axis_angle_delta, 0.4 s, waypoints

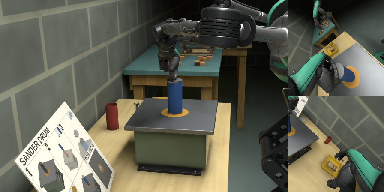R 408 -336 340, 0 -1 -100, 98 18 -1, 76, tips 15 1 125, 24 92 126, 6 92 125, -10 40 66, -22 39 59. L 457 7 287, 0 1 -100, -4 100 1, 2, tips 17 -35 106, 18 -58 109, 7 -45 62, -10 -43 56, -22 -41 51. Base. Camera 237 1272 633, 24 -92 -30, -97 -24 -4

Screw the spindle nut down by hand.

right position: 0.0 0.0 0.0; rotation: -0.96 0.28 -0.05 0.1; gripper: 7.6; thumb: 0.0 -0.1 0.0; index: 0.0 0.0 0.0; middle: 0.0 0.0 0.0; ring: 0.0 0.0 -0.1; little: 0.1 0.0 -0.1
left position: -0.3 -0.2 0.0; rotation: -0.01 0.00 -1.00 51.5; gripper: 0.0; thumb: 0.1 -0.7 -0.3; index: 0.2 1.2 -0.7; middle: 0.0 0.0 0.0; ring: 0.0 0.0 0.0; little: 0.1 0.1 0.1
